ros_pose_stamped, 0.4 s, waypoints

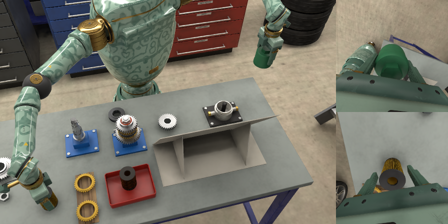R 414 -709 56, 2 2 -100, -99 12 -2, 82. L 528 324 180, 0 1 -100, 94 -34 -1, 77. Base. Camera 1036 -706 1105, -46 42 -78, 66 75 1
right_pose: {position: {x: 0.4136, y: -0.7093, z: 0.0556}, orientation: {x: -0.663, y: 0.749, z: -0.001, w: 0.013}}
right_gripper: {position: 0.0816}
left_pose: {position: {x: 0.5278, y: 0.3242, z: 0.1799}, orientation: {x: -0.819, y: -0.574, z: 0.000, w: 0.004}}
left_gripper: {position: 0.0772}
base: {forward: 0.0000, left: 0.0000, turn_left: 0.000}

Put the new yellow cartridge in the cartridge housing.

right_pose: {position: {x: 0.4137, y: -0.7094, z: 0.0572}, orientation: {x: -0.663, y: 0.749, z: -0.001, w: 0.013}}
right_gripper: {position: 0.0466}
left_pose: {position: {x: 0.5278, y: 0.3241, z: 0.1803}, orientation: {x: -0.819, y: -0.574, z: -0.001, w: 0.004}}
left_gripper: {position: 0.0676}
base: {forward: 0.0000, left: 0.0001, turn_left: 0.000}
